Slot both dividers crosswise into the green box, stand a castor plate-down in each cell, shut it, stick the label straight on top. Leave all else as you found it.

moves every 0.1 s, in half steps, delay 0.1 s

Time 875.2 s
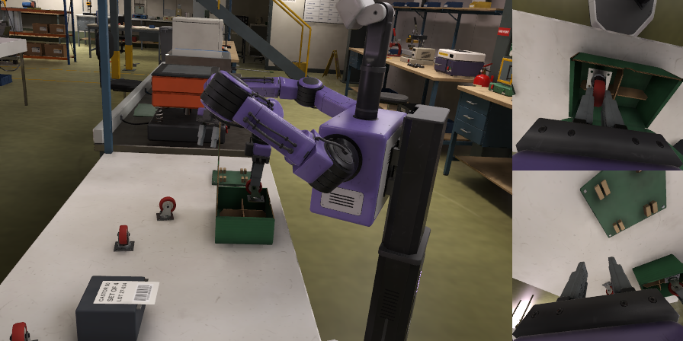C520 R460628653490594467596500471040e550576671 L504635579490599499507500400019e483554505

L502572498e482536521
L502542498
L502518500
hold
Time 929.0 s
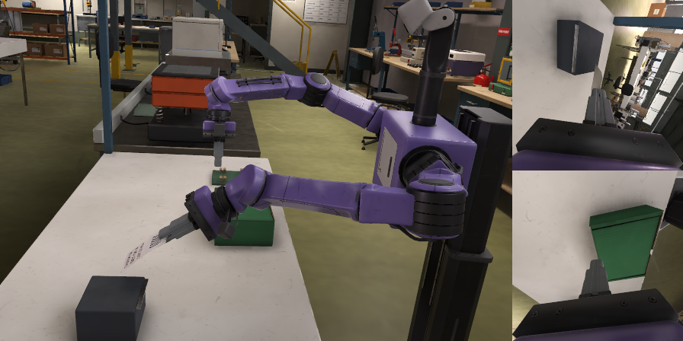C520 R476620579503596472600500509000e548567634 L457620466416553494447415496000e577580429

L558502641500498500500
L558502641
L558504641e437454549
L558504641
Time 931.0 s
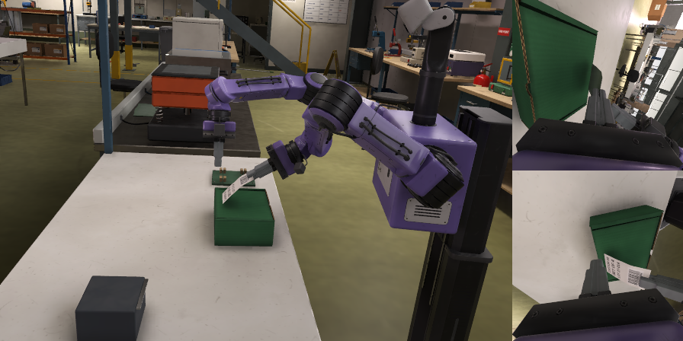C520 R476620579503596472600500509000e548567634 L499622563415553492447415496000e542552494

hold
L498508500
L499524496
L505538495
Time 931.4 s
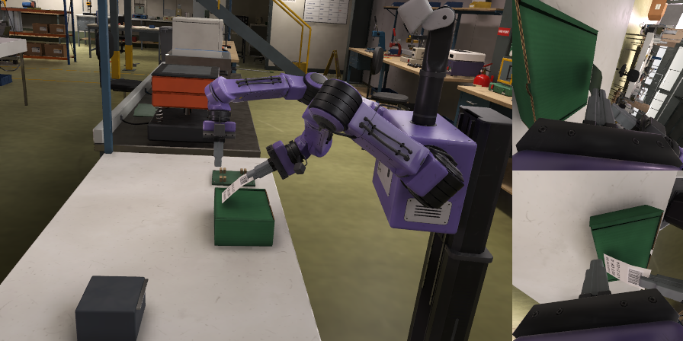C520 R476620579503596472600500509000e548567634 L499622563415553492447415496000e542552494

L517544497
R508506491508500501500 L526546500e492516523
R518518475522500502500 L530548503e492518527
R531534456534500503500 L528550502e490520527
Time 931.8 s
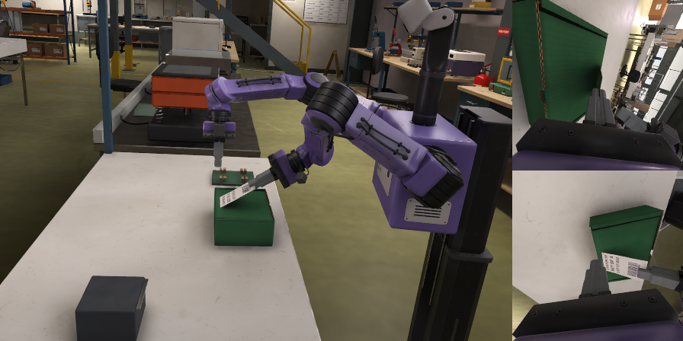C520 R476621578503597474600500509000e548567634 L501629563415553492447415496000e541554496

R538546443540500504500 L522548502
R540558438536500504500 L514540500
R538564437528500502500 L508524501
R533568445518500503500
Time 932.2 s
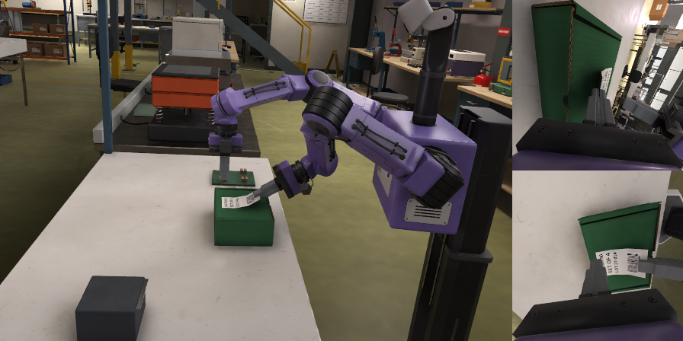C520 R482628569501600494600500509000e548564625 L505637563415553492447415496000e540557501

R528570452
R518562466
R511548482
R505532493
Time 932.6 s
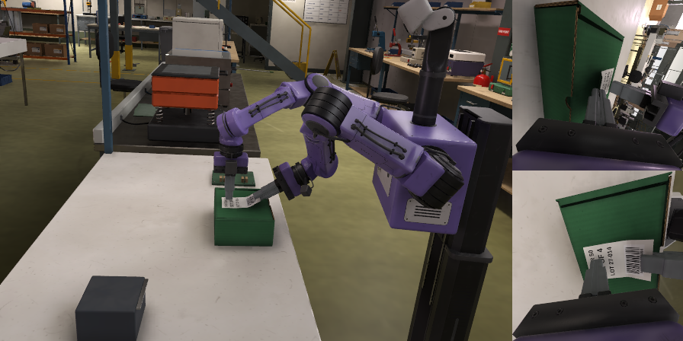C520 R486639562500600500600500509000e547566617 L505637563415553492447415496000e540557502

hold
hold
hold
L502500500500500500513
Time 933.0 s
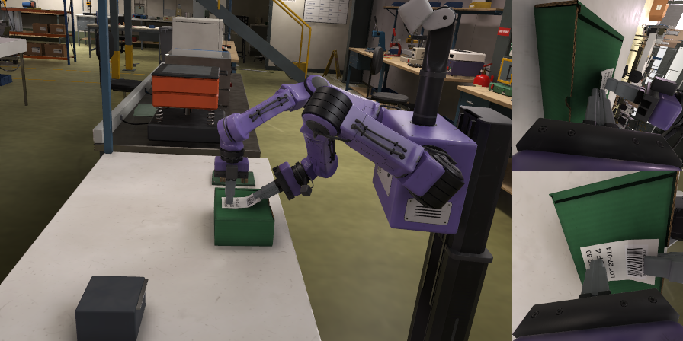C520 R487641561499600500600501509000e547567617 L505637563415553492447415496000e540557502

hold
hold
hold
L502500500
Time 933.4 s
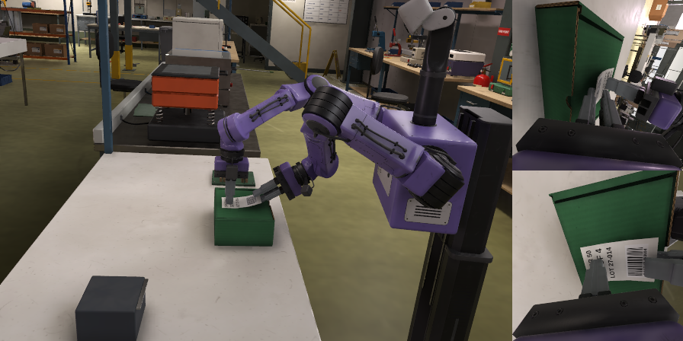C520 R487641561499600500600501509000e547567617 L505637563415553492448415496013e540557502

L514492502
L530482503500500498500
L548470506501500494500e514474498
L558462507502500488500e516472488
R506498501 L558462507502500476500
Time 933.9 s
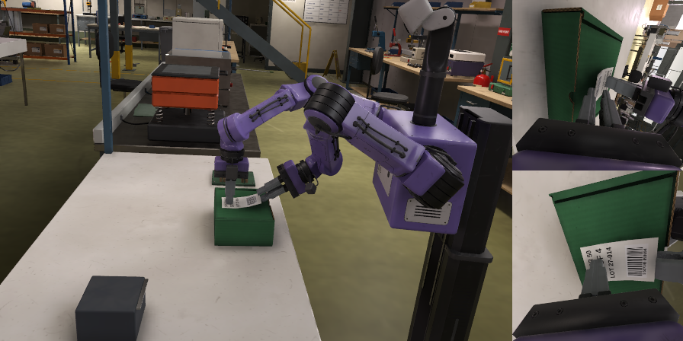C520 R487641561499600500600501509000e547567617 L509635563416553492447416495013e541555502

R516490503e502494514 L550466506503500468500
R538488504 L534476503502500472500
R554490507
R554502507
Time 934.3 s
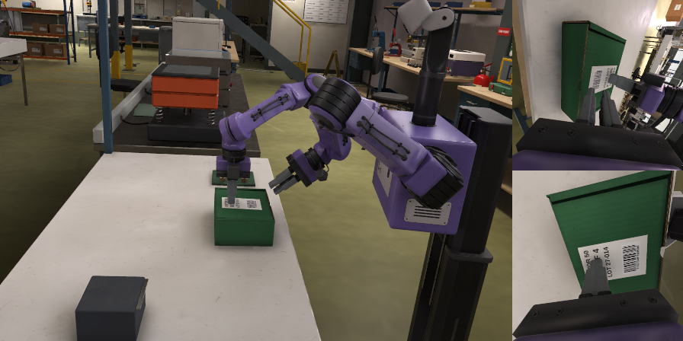C520 R489641561500600500600500509000e547566619 L517629564424565493435424494013e543552497

R538512504
R518516503500500498500
R508512499
R508498501
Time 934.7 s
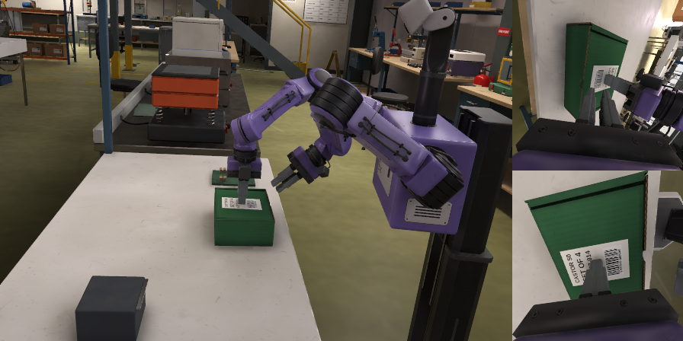C520 R496642562499600500600501509000e549562623 L518629564426567493433426494013e543552496

R516488501
R538486504
R556490505
R554502507
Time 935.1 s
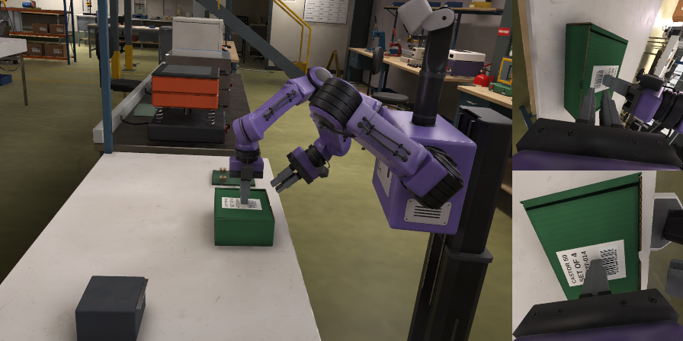C520 R498641562500600500600500509000e550561624 L518629564426567493433426494013e543552496

R540512504
R518516503
R506510501
R502492500e499502506
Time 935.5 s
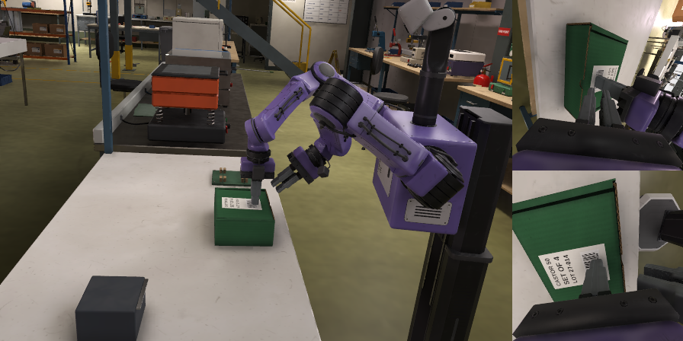C520 R505642563500600500600500509000e552557627 L518629564426567493433426494013e543552496

R502476500
R500476498
R500484500
hold
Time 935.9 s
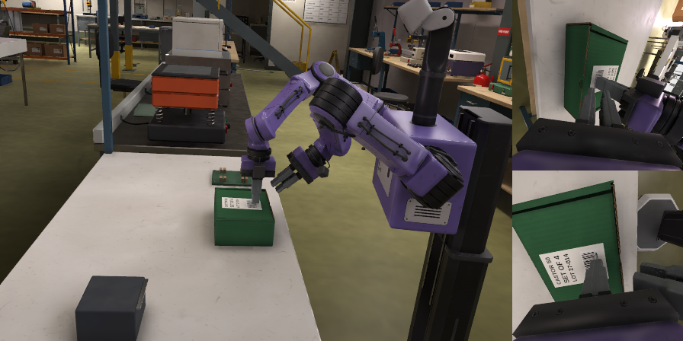C520 R506639563500600500600500509000e552557627 L518629564426567493433426494013e543551496

hold
hold
R492470513500500500540 L504486474501500492540
R483438530500500500540 L508472449503500482540
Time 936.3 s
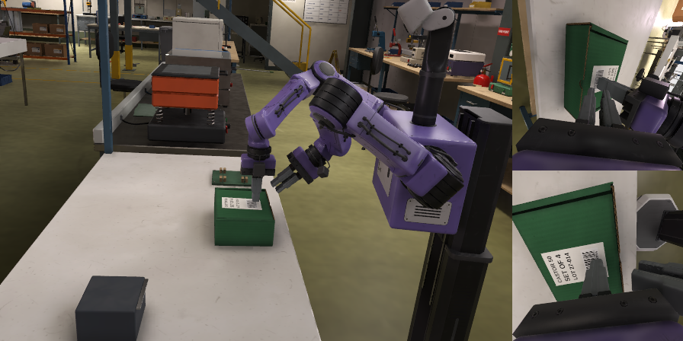C520 R505639563500600500600500509000e552557627 L518629564426567493433426494013e543552496

R473408556500500500540 L512458423502500474537e516500377
R469400580502498500523 L513454407503498468500e526508362
R465402602 L508456400503496466500e533518355
R459410613 L515452407503498466500e544520367
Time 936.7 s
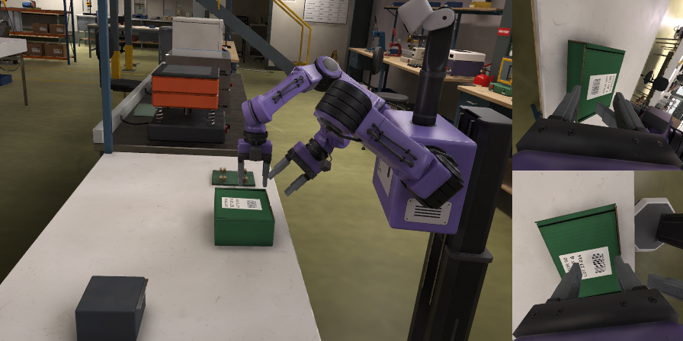C520 R502627570500600500600500508061e555553632 L520623554434575495425434494060e545551480

R460426621 L516454415501498470500
R462440620 L514460427502498474500
R469458602e517506547 L510474451501498482500
R475474581 L506486475
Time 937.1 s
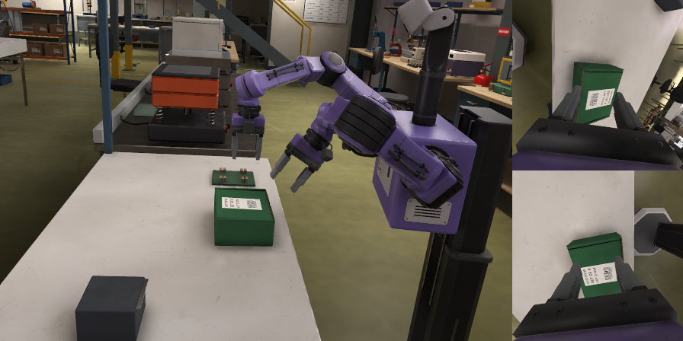C520 R496614589500600500600500509061e560551642 L522616540448585496415448492060e552554460

R486488550
R492496527
R499498508500500500500
hold
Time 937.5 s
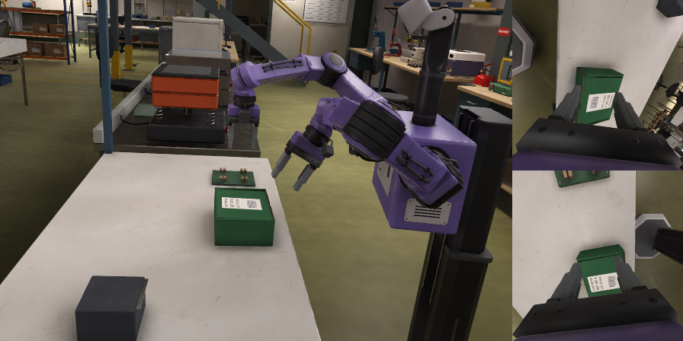C520 R493611599500600500600500509061e562552647 L523614537452588496413452492060e554555456

hold
R500500500
hold
hold
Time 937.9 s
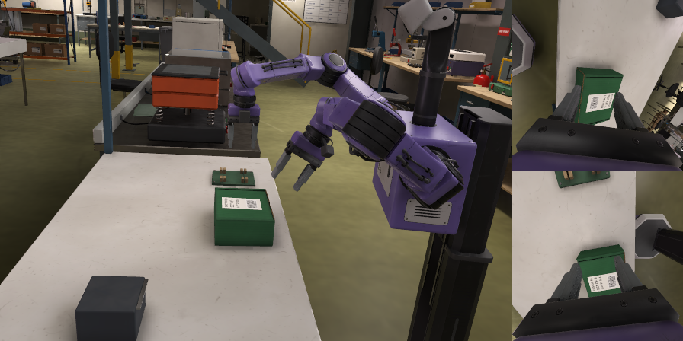C520 R493610599500600500600500509061e562552647 L523614537452588495413452492060e554555456

hold
hold
hold
hold
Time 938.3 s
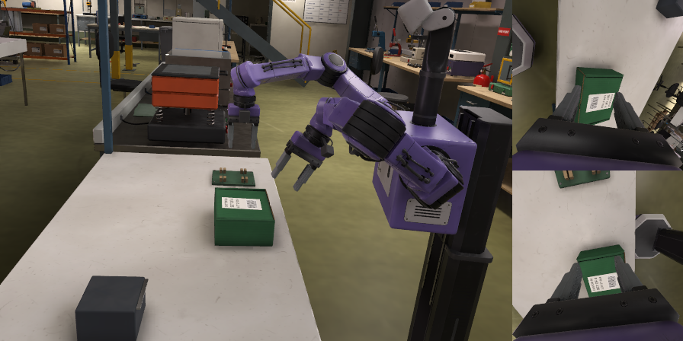C520 R493610599500600500600500509061e562552647 L523614537452588495413452492060e554555457

hold
hold
hold
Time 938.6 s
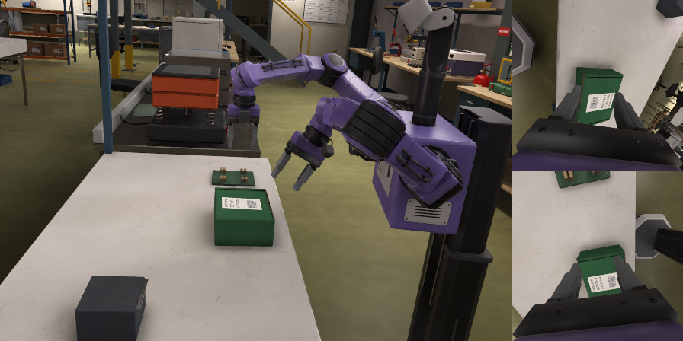C520 R493611599500600500600500509061e562552647 L523614537452588495413452492060e554555457

R500500500
done
